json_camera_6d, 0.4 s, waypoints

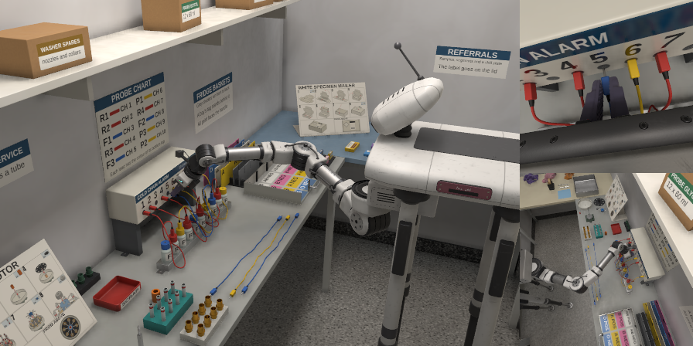R -320 72 1955, -57 60 56, 39 -40 83, 11. Base. Camera 1934, 0 -90 -43
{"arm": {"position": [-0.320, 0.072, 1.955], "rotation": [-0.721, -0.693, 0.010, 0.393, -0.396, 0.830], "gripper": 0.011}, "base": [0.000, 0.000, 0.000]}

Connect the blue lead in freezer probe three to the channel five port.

{"arm": {"position": [-0.331, 0.070, 1.958], "rotation": [-0.725, -0.688, 0.012, 0.385, -0.391, 0.836], "gripper": 0.000}, "base": [0.000, 0.000, 0.000]}
